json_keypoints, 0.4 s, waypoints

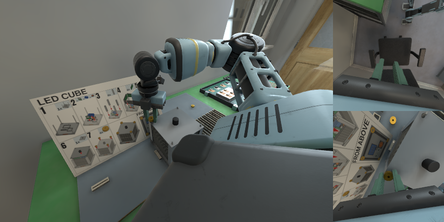R 422 -314 972, 1 0 -100, -93 -36 -1, 23. L 347 381 1083, 0 0 -100, -97 25 0, 26. Base. Head -55 38. Camera 179 -71 1277, 45 -65 -62, -82 -57 0
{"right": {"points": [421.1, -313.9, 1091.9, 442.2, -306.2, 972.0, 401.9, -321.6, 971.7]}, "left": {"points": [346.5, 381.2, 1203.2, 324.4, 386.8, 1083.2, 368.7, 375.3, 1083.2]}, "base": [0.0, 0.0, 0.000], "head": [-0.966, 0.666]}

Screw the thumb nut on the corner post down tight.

{"right": {"points": [421.8, -314.7, 1091.9, 448.2, -305.4, 971.8, 395.5, -325.1, 971.9]}, "left": {"points": [346.2, 380.8, 1203.3, 324.2, 386.4, 1083.3, 368.4, 374.9, 1083.3]}}
